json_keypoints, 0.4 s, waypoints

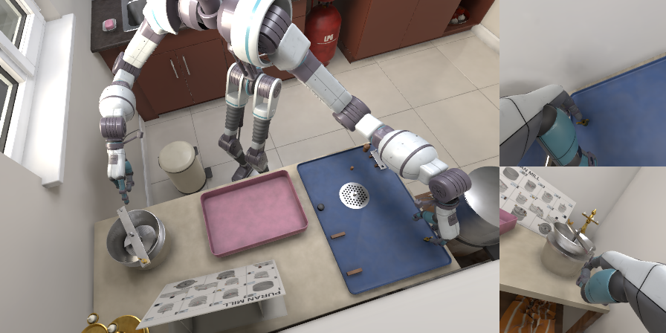R 656 -118 102, 22 14 -97, 83 50 26, 0, tips 45 96 117, 40 136 150, 8 50 80. L 178 954 49, -10 -20 -97, -42 -88 23, 49, tips 21 -11 153, 21 -106 155, 9 -55 93. Base. Camera 752 675 1113, -37 -35 -86, -56 83 -9
{"right": {"points": [629.7, -134.8, 218.0, 647.5, -123.4, 99.5, 664.0, -113.3, 104.6], "thumb": [44.8, 96.1, 117.4], "index": [40.2, 136.4, 149.5], "middle": [7.8, 50.1, 80.4]}, "left": {"points": [190.4, 978.5, 165.8, 163.4, 923.8, 56.8, 192.3, 984.3, 41.1], "thumb": [21.2, -10.8, 153.4], "index": [21.4, -105.6, 154.6], "middle": [8.8, -54.5, 92.9]}, "base": [0.0, 0.0, 0.000]}

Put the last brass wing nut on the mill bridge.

{"right": {"points": [629.7, -134.7, 217.9, 647.5, -123.2, 99.4, 664.0, -113.2, 104.5], "thumb": [44.8, 95.9, 117.5], "index": [40.3, 135.7, 149.1], "middle": [7.8, 50.1, 80.3]}, "left": {"points": [190.5, 978.7, 168.5, 164.2, 925.3, 59.3, 191.8, 983.0, 44.2], "thumb": [21.2, -13.8, 150.4], "index": [21.4, -101.6, 150.6], "middle": [8.8, -54.5, 93.0]}, "base": [0.1, -0.1, 0.000]}
